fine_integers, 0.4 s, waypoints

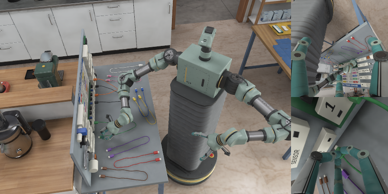R 603 -402 72, 58 -49 -64, -49 42 -77, 5, tips 0 -4 140, 14 3 144, -13 3 144. L 382 231 286, -2 -53 -85, 88 39 -27, 142, tips 0 82 147, 71 -41 147, -71 -41 147. Base. Camera 1120 437 1491, -51 -43 -74, -61 79 -4
60300,-40183,7227,-10742,23280,-10829,533,0,-412,14016,1386,272,14442,-1349,264,14448,38244,23059,28581,14391,23900,-7035,14210,0,8200,14657,7108,-4105,14653,-7108,-4105,14653,0,0,0

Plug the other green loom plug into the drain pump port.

61169,-40868,8129,-9879,23564,-11399,1559,0,588,13415,-1914,-727,11942,1951,-736,11947,38332,23117,28535,14391,23910,-7032,14210,0,8202,14656,7109,-4106,14652,-7108,-4105,14653,-2,2,-1
